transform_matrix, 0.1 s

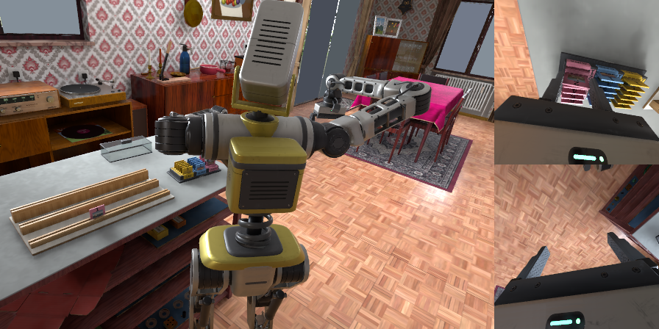R 350 -356 270, 0 0 -100, 0 100 0, 110. L 551 62 63, -6 9 -99, -52 85 11, 47. Base. Camera -728 207 684, 87 -21 -44, -19 -98 10
right matrix: -1.000 0.001 0.000 0.350 0.001 1.000 0.000 -0.356 0.000 0.000 -1.000 0.270; gripper: 0.110
left matrix: -0.855 -0.515 -0.055 0.551 -0.518 0.850 0.092 0.062 0.000 0.107 -0.994 0.063; gripper: 0.047
base: 0.000 0.000 0.000

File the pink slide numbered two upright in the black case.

left matrix: -0.855 -0.517 -0.031 0.550 -0.518 0.853 0.056 0.063 -0.003 0.064 -0.998 0.058; gripper: 0.043
